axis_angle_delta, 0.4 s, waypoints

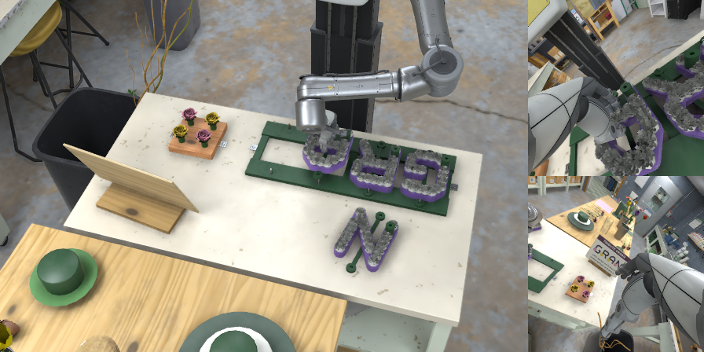R 384 -301 468, 0 0 -100, 100 0 0, 104, tips 9 -10 133, 25 112 135, 7 113 135, -11 113 131. L 504 143 72, 0 1 -100, 100 9 0, 26, tips 15 -30 134, 26 -72 135, 7 -72 135, -11 -47 60. Base. Camera 1744 552 1460, -58 -29 -76, -39 92 -5

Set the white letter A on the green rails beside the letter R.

right position: 0.0 -0.1 0.0; rotation: -0.63 -0.78 0.02 0.1
left position: -0.1 0.0 -0.7; rotation: -0.04 -0.04 1.00 0.3; gripper: 1.1; thumb: 0.2 -2.9 -1.1; index: -0.2 1.6 -0.5; middle: -0.1 1.4 -0.6; ring: 0.0 0.1 0.0
base: 0.0 0.0 0.0
